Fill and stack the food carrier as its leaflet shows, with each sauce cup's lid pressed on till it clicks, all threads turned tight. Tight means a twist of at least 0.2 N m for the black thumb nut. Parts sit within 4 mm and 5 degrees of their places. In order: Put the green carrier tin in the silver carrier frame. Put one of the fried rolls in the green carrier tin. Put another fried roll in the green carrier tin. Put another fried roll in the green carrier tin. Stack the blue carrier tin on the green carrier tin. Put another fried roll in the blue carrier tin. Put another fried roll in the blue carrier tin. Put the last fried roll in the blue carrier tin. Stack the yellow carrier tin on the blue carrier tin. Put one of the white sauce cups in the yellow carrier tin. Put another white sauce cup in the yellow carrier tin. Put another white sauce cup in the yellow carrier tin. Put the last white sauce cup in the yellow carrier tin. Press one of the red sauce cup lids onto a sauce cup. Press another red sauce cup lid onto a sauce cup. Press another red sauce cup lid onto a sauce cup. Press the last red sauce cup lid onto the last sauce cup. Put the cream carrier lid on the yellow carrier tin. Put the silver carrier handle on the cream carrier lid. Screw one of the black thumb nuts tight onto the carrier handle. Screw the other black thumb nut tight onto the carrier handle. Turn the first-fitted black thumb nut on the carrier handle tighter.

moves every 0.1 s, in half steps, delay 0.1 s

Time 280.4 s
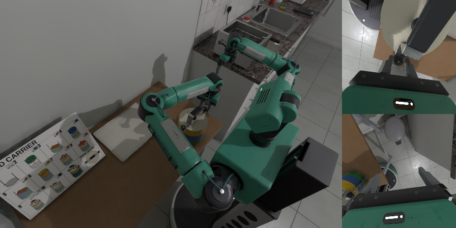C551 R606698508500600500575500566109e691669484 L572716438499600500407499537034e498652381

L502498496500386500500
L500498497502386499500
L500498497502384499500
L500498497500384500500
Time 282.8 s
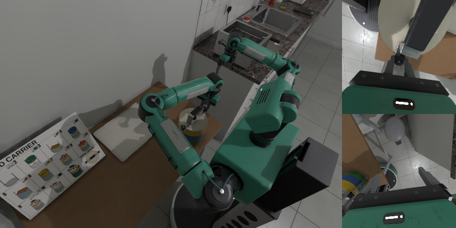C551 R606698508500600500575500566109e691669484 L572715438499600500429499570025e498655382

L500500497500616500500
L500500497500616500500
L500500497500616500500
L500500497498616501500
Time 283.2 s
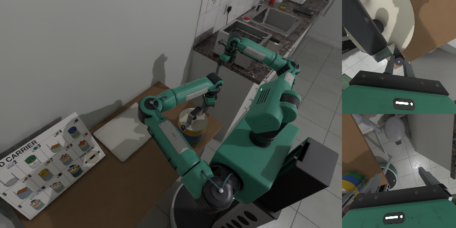C551 R606698508500600500575500566109e691669484 L572716438500600501509499600025e497659382

L500500497498616501500
L500500497498616501500
L500500497498616501500
L500500497500616503500
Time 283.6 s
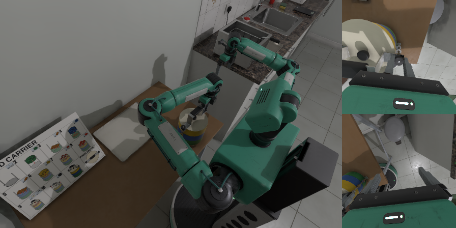C551 R606698508500600500575500566109e691669484 L572716438501600501583499556025e497662382

L500500497500616503500
L500500497500616503500
L500500497500610503500
L499500496500566503500
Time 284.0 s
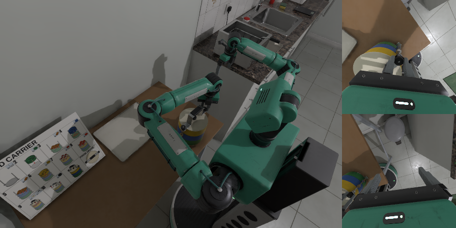C551 R606698508500600500575500566109e691669484 L572716438501600501596499471025e497665383

hold
hold
hold
L500500497500452500510
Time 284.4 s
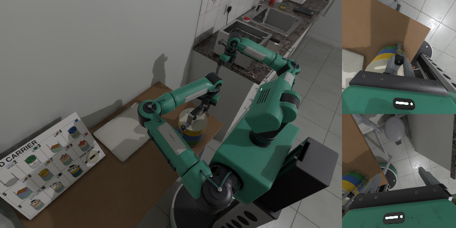C551 R606698508500600500575500566109e691669484 L572716438501600500589500454025e497665383

L500500497500402500500
L500500497501384502500
L500498497501382502500
L500498497500384500500
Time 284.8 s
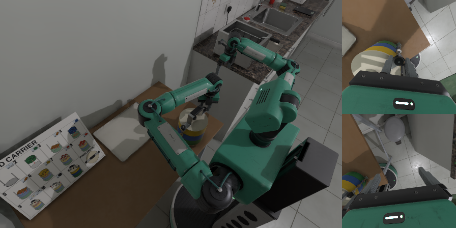C551 R606698508500600500575500566109e691669484 L572716438500600501598500521035e497662382

L500498497502384499500
L500498497502386499500
L499498496502386499500
L498498497502384499500
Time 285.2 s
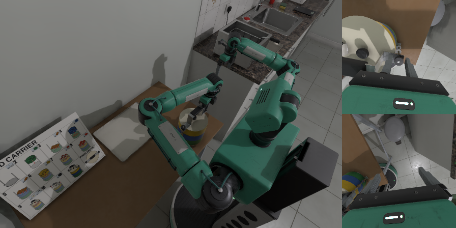C551 R606698508500600500575500566109e691669484 L572716438500600501555500583035e497661382

L499498498502384499500e506480501
L500498497500384500500
L502498496500384500500
L500498497502386499500
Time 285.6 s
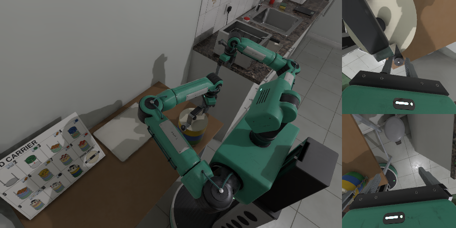C551 R606698508500600500575500566109e691669484 L572716438499600500460499592035e498656382

L500498497502384499500
L500498497500384500500
L500498497501384502500
L500498497503386500500
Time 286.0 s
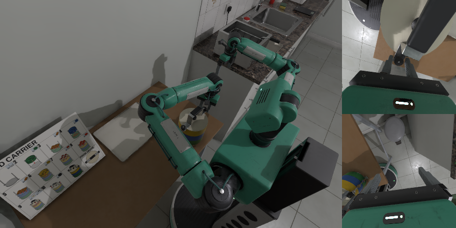C551 R606698508500600500575500566109e691669484 L572716438499600500404499527035e499651382

L500498497502386499500
L500498497502384499500
L500498497500386500500
L500498497500384500500
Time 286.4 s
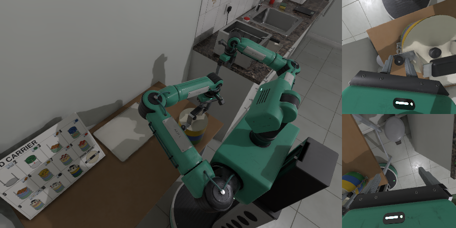C551 R606698508500600500575500566109e691669484 L572716438499600500418499443035e500647381

L500498497502384499500
L500498497502386499500
L500498497500392500500
L500498497500434500500
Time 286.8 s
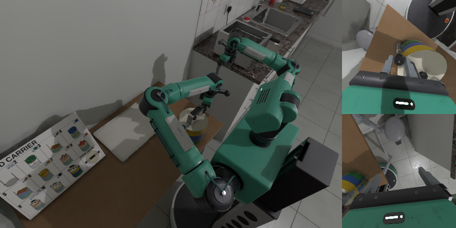C551 R606698508500600500575500566109e691669484 L572716438500600500481500402035e501642380

L500498497500478500500
hold
L500498497500500500500
hold
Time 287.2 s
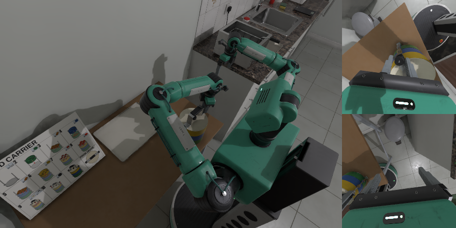C551 R606698508500600500575500566109e691669484 L572716438500600500511500401035e502640380

L500498497500508500465
L500498497500550500500
L499498496500592500500
L498498497500612500500
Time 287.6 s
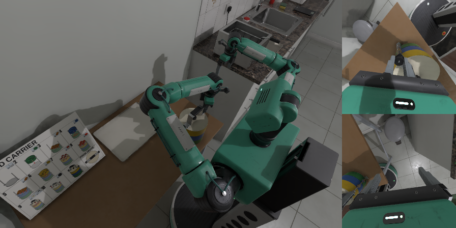C551 R606698508500600500575500566109e691669484 L572716438500600499474499403024e501643380

L499498498500616500500
L499498498500616500500
L499500498500614500500
L499500498498614501500
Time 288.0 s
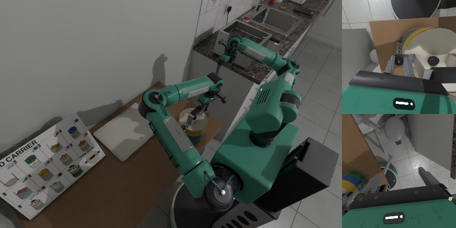C551 R606697508500600500575500566109e691669484 L572716438500600500409500459023e499649381

L499500498498614501500
L499500498498616501500
L499500498500614503500
L500500497501616502500
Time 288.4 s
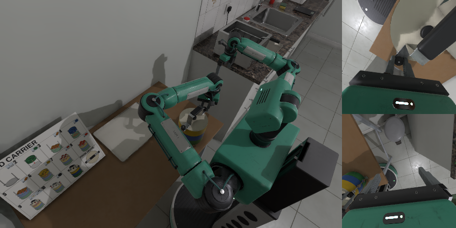C551 R606698508500600500575500566109e691669484 L572716438499600500410499544023e498654382

L500500497500614500500
L500500497498616501500
L500500497500616503500
L500500497501616502500
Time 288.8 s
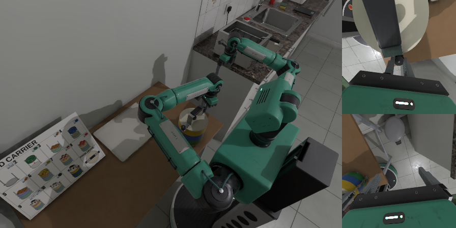C551 R606698508500600500575500566109e691669484 L572716438499600501477499597023e497658382

L500500497500616500500
L500500497498616501500
L500500497498616501500
L500500497500616500500
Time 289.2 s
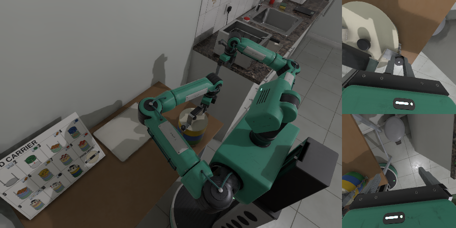C551 R606698508500600500575500566109e691669484 L572716438500600501552499586023e497660382

L500500497498616501500
L500500497498616501500
L500500497498614501500
L499500496498614501500
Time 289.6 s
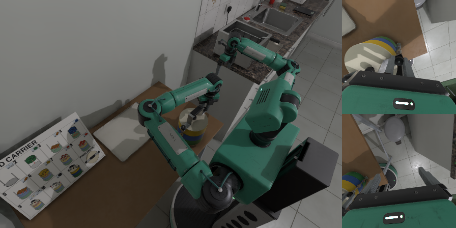C551 R606698508500600500575500566109e691669484 L572716438501600501600499503023e497664382

L499500496498608501500
L499500496500566503500
hold
hold
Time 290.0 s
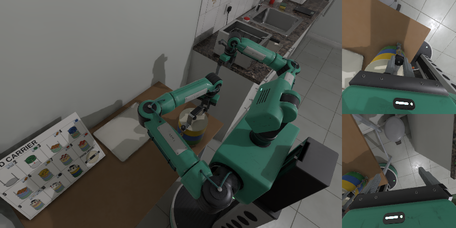C551 R606698508500600500575500566109e691669484 L572716438501600500589500454023e497665383

hold
L499500496500452500511
L500500497500402500500
L500500497501384502500
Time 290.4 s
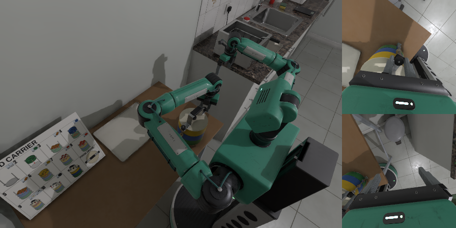C551 R606698508500600500575500566109e691669484 L572716438501600500597499477034e497665382

L500498497501384502500
L500498497500384500500
L500498497502384499500
L500498497502384499500
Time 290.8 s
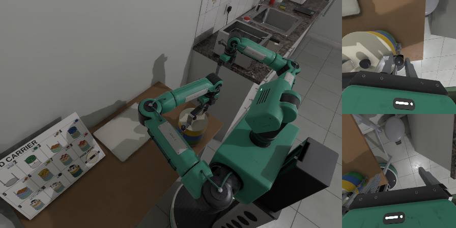C551 R606698508500600500575500566109e691669484 L572716438500600501579500561034e497662382

L500498497502384499500
L500498497500384500500
L500498497500386500500
L500498497502384499500
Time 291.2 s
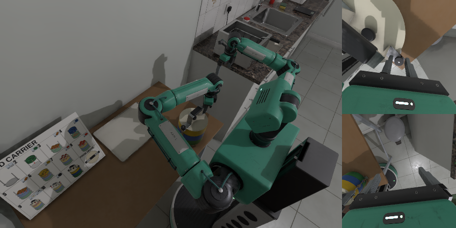C551 R606698508500600500575500566109e691669484 L572716438499600500493500600034e498659382

L500498497502384499500
L500498497503386500500e504480499
L500498497501384502500
L500498497500384500500
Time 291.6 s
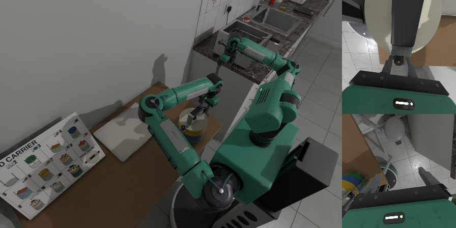C551 R606698508500600500575500566109e691669484 L572716438499600500418499557034e498655382

L500498497502384499500
L499498498502384499500
L498498497502384499500
L498498497501384502500
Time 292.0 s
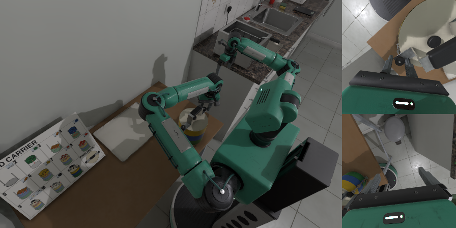C551 R606698508500600500575500566109e691669484 L572716438500600500401500484034e499652382

L500498497501384502500
L500498497500386500500
L500498497502384499500
L500498497502384499500
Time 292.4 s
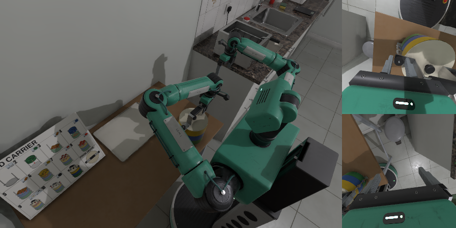C551 R606698508500600500575500566109e691669484 L572716438499600500461500408034e500645381

L500498497500394500500
L500498497500434500500
hold
hold
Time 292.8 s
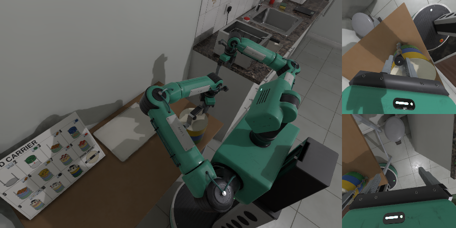C551 R606698508500600500575500566109e691669484 L572716438500600500511500401034e502641380

L500498497500500500500
L500498497
L500498497500508500466
L500498497500550500500
L499498498500594500500
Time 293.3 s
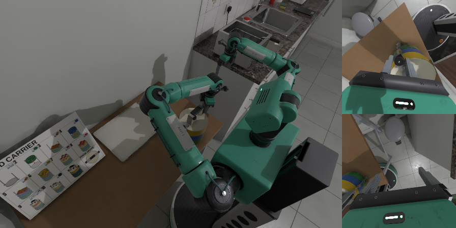C551 R606698508500600500575500566109e691669484 L572716438500600499509499400026e501642380

L499498498500612500500
L499498498500614500500
L499498498500616500500
L499498498500616500500
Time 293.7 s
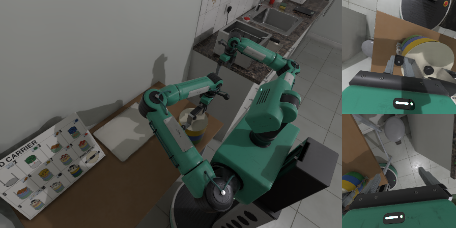C551 R606697508500600500575500566109e691669484 L572716438500600500436500423025e500647381

L499498498500616503500
L499498498500616503500
L499498498498614501500
L499498498498614501500
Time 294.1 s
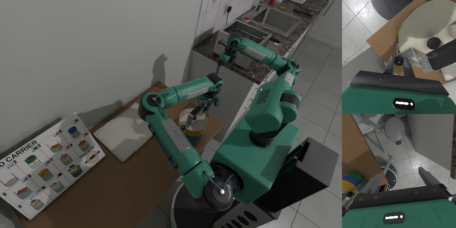C551 R606697508500600500575500566109e691669484 L572716438499600500400499502025e498652382

L500500497501616502500
L500500497501616502500
L500500497500616500500
L500500497500616500500
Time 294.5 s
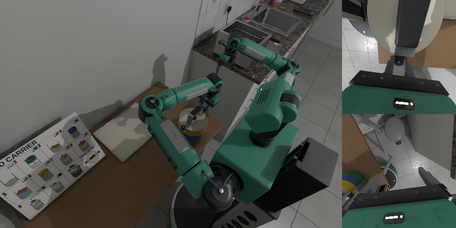C551 R606698508500600500575500566109e691669484 L572716438499600501447499585025e498658382

L500500497500616500500
L500500497500616500500
L500500497498614501500
L500500497498610501500
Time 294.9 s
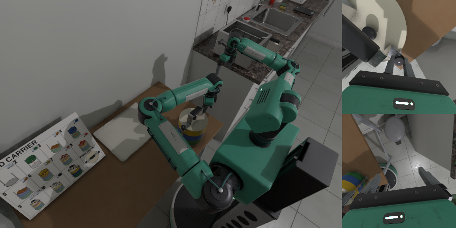C551 R606698508500600500575500566109e691669484 L572716438500600501521499598025e497660382

L500500497500584500500
L500500497501554502500
L500500497501542502500
L500500497500540500500
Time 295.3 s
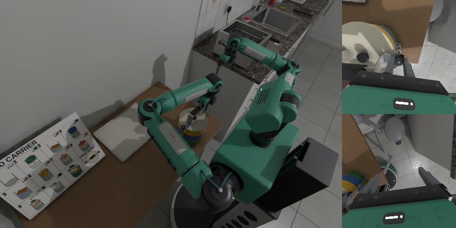C551 R606698508500600500575500566109e691669484 L572716438500600501575499566025e497662382

L500500497500540500500
L500500497500538500500
L500500497500538500500
L500500497500538503500
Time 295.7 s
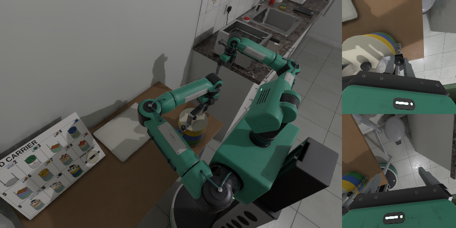C551 R606698508500600500575500566109e691669484 L572716438501600501593499538025e497663382

L500500497500538503500
L500500497500538500500
L500500497500538500500
L500500497500544500500
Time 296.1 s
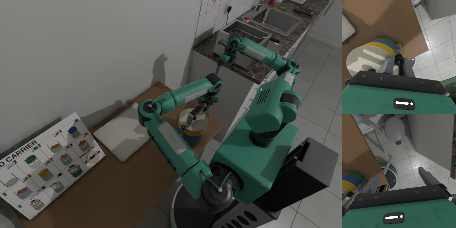C551 R606698508500600500575500566109e691669484 L572716438500600501600499509025e497664382

L500500497500572500500
L500500497498592501500
L500500497498562501500
L500500497500524500500
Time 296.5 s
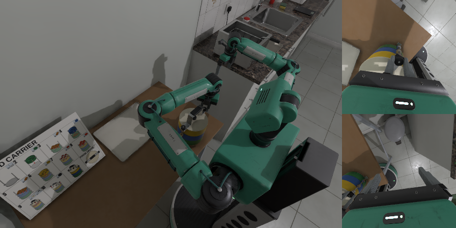C551 R606698508500600500575500566109e691669484 L572716438500600500590500457025e497665383

hold
hold
L500500497501450502510
L500500497501402502500
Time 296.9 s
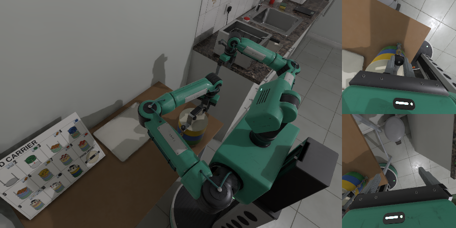C551 R606698508500600500575500566109e691669484 L572716438500600500591500458028e497665383

L500500497502386499500
L499500498502384499500
L499500498503384500500
L500500497502384499500
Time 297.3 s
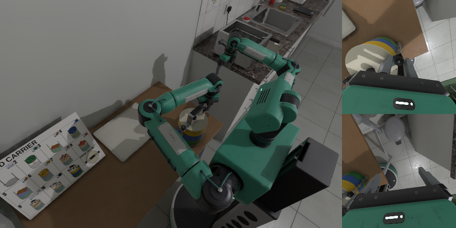C551 R606698508500600500575500566109e691669484 L572716438500600501591500542035e497662382

L502500499502384499500
L502500496502382499500
L502500496502384499500
L502500496502384499500
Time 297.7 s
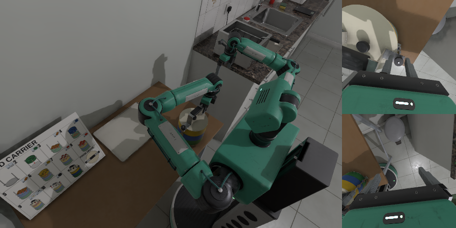C551 R606698508500600500575500566109e691669484 L572716438499600501525499597035e497660382

L502500496502384499500
L502500499502384499500
L502500499502384499500
L502500499500384500500e504480499
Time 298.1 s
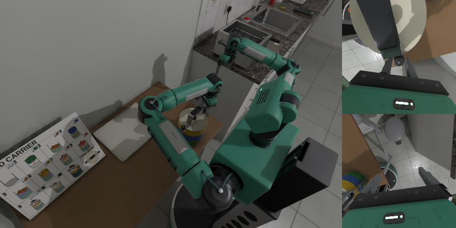C551 R606697508500600500575500566109e691669484 L572716438499600501450499587035e498658382

L500498497500384500500
L499496496503386500500
L502496493503386500500
L502498489500384500500
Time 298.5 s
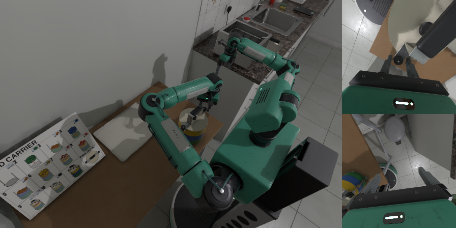C551 R606698508500600500575500566109e691669484 L572716439499600501400499506042e499651382

L505500486499380498500
L505502486498380497497
L498496494499382498500
L502498493499384498500
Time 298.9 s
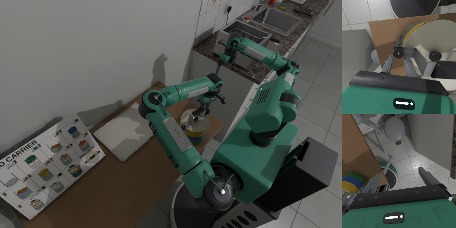C551 R606697508500600500575500566109e691669484 L571716439499600501432500426032e500647381

L507498492499384498500
L504500495500390500500
L500498497500432500500
hold
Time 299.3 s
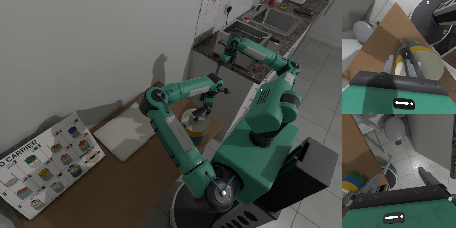C551 R606697508500600500575500566109e691669484 L572716438499600500507500400033e501642380

hold
L504498499502500499500
hold
hold
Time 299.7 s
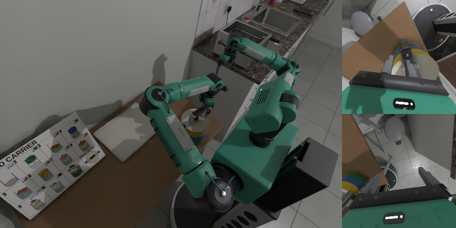C551 R606698508500600500575500566109e691669484 L572716437500600500511500401033e501642380

L503498500500550500468
L503498500500598500500
L500500497500616500500
L498500497500616500500
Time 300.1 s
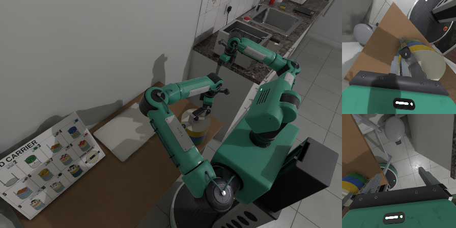C551 R606698508500600500575500566109e691669484 L572716438499600499464499407000e500646381

L498500497500616500500
L498500497500616500500
L500498497500614500500
L500498497500616500500
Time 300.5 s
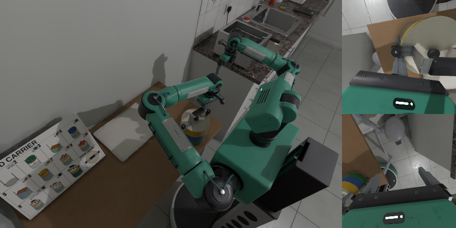C551 R606698508500600500575500566109e691669484 L572717438499600500405499469000e499651381

L502498496500616500500
L500498493500616503500
L500500493498616501500
L501500494500616500500
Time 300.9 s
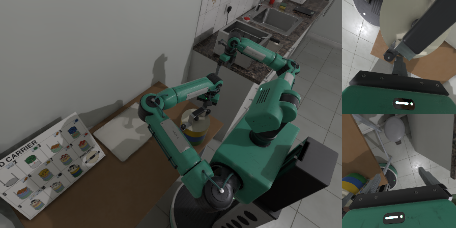C551 R606698508500600500575500566109e691669484 L572717438499600501410499544000e498655382

L500498497500614500500
L499498498498616501500
L502498499498616501500
L502498496500616500500
